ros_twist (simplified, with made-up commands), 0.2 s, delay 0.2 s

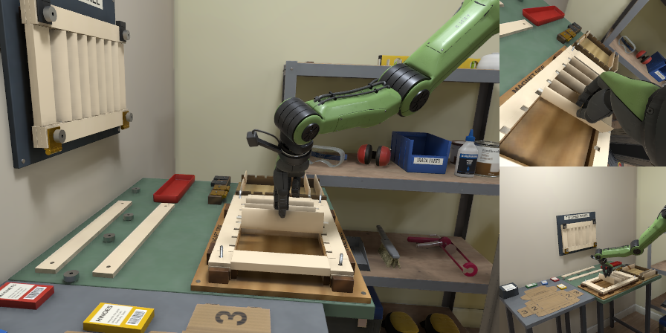R 436 -497 84, 7 5 -100, -82 -57 -9, 0, tips 15 40 124, 24 55 125, 7 55 125, -10 44 55. Base. Camera 1094 -77 364, -77 -60 -23, -62 78 4

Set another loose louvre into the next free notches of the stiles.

twist: {linear: {x: -0.006, y: -0.016, z: -0.023}, angular: {x: 0.00, y: 0.00, z: 0.00}}
gripper: {position: 0.000}
thumb: {thumb_x: 0.000, thumb_y: 0.000, thumb_z: 0.000}
index: {index_x: 0.000, index_y: 0.000, index_z: 0.000}
middle: {middle_x: 0.000, middle_y: 0.000, middle_z: 0.000}
ring: {ring_x: 0.000, ring_y: 0.000, ring_z: 0.000}
cmd_vel: {linear: {x: 0.000, y: 0.000}, angular: {z: 0.00}}
